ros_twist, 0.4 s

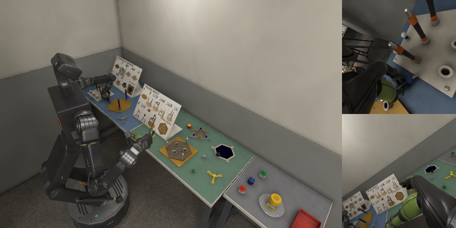R 276 -380 377, 23 92 -31, 97 -25 0, 96, tips 15 -12 123, 21 106 124, 4 106 125, -13 107 122, -28 104 102. L 377 535 20, 13 -21 -97, 95 -24 18, 10, tips 15 -33 124, 24 -58 126, 7 -58 125, -10 -41 60, -22 -40 54. Base. Camera -64 -1099 1141, 46 63 -63, 82 -57 4

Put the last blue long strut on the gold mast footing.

right_twist: {linear: {x: 0.000, y: 0.000, z: 0.000}, angular: {x: 0.00, y: 0.00, z: 0.00}}
right_gripper: {position: 0.096}
right_thumb: {thumb_x: 0.000, thumb_y: 0.000, thumb_z: 0.000}
right_index: {index_x: 0.000, index_y: 0.000, index_z: 0.000}
right_middle: {middle_x: 0.000, middle_y: 0.000, middle_z: 0.000}
right_ring: {ring_x: 0.000, ring_y: 0.000, ring_z: 0.000}
right_little: {little_x: 0.000, little_y: 0.000, little_z: 0.000}
left_twist: {linear: {x: -0.008, y: 0.012, z: 0.060}, angular: {x: 0.00, y: 0.00, z: 0.00}}
left_gripper: {position: 0.000}
left_thumb: {thumb_x: 0.000, thumb_y: 0.000, thumb_z: 0.000}
left_index: {index_x: 0.000, index_y: 0.000, index_z: 0.000}
left_middle: {middle_x: 0.000, middle_y: 0.000, middle_z: 0.000}
left_ring: {ring_x: 0.000, ring_y: 0.000, ring_z: 0.000}
left_little: {little_x: 0.000, little_y: 0.000, little_z: 0.000}
cmd_vel: {linear: {x: 0.000, y: 0.000}, angular: {z: 0.000}}
